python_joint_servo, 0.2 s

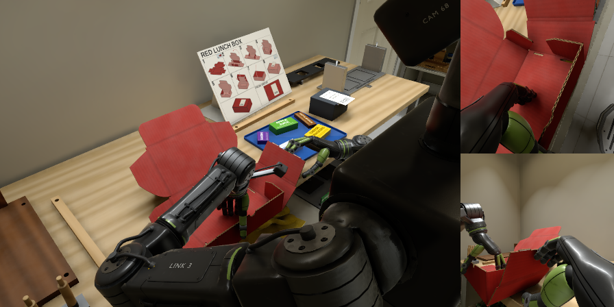R joints -5 23 19 94 116 -75 -48, 398 -231 880, 11 90 -41, 69 23 69, 59, tips 15 9 124, 21 84 125, 4 84 125, -12 84 122, -28 87 109. L joints 59 26 -77 113 48 -86 48, 385 18 834, -23 17 -96, -81 52 28, 96, tips 16 9 123, 21 -106 124, 4 -106 125, -12 -107 122, -28 -104 102. Torso joints 401. Base. Camera -58 435 1482, 61 -54 -58, -68 -73 -3
right.servo_j([-0.085, 0.396, 0.327, 1.637, 2.031, -1.305, -0.839])
right.gripper.move(0.059)
right.move_thumb(0.015, 0.009, 0.124)
right.move_index(0.021, 0.084, 0.125)
right.move_middle(0.004, 0.084, 0.125)
right.move_ring(-0.012, 0.084, 0.122)
right.move_little(-0.028, 0.087, 0.109)
left.servo_j([1.025, 0.448, -1.336, 1.972, 0.831, -1.502, 0.831])
left.gripper.move(0.096)
left.move_thumb(0.016, 0.009, 0.123)
left.move_index(0.021, -0.106, 0.124)
left.move_middle(0.004, -0.106, 0.125)
left.move_ring(-0.012, -0.107, 0.122)
left.move_little(-0.028, -0.104, 0.102)
torso.move(0.401)
base.move(0.000, 0.000, 0.000)

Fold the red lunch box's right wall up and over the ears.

right.servo_j([0.017, 0.412, 0.279, 1.582, 2.029, -1.381, -0.936])
right.gripper.move(0.060)
right.move_thumb(0.015, 0.010, 0.124)
right.move_index(0.022, 0.087, 0.125)
right.move_middle(0.004, 0.085, 0.125)
right.move_ring(-0.012, 0.085, 0.122)
right.move_little(-0.029, 0.086, 0.109)
left.servo_j([1.020, 0.441, -1.345, 1.941, 0.859, -1.513, 0.817])
left.move_thumb(0.015, 0.008, 0.123)
left.move_middle(0.004, -0.100, 0.127)
left.move_ring(-0.013, -0.107, 0.122)
